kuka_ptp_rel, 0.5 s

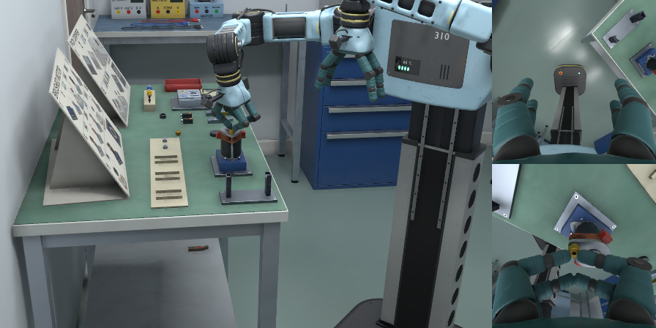R joints 76 70 -75 101 -85 103 -48, 413 -344 111, -24 4 -97, -17 -99 0, 6, tips 19 -11 108, 19 11 108, -19 6 108, -19 -6 108. L joints 106 6 -80 84 -75 103 -9, 407 -51 273, 0 0 -100, 0 -100 0, 112, tips 19 66 131, 19 -66 131, -19 -66 131, -19 66 131. Torso joints 746. Base. Camera 1591 556 657, -74 -55 -40, -60 80 2

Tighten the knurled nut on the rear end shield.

R: PTP_REL {A1 -0.95, A2 6.33, A3 0.29, A4 4.59, A5 3.46, A6 -13.92, A7 50.25}
R: GRIP(0.0)
L: PTP_REL {A1 -0.03, A2 0.07, A3 -0.01, A4 0.09, A5 -0.01, A6 -0.03, A7 0.01}
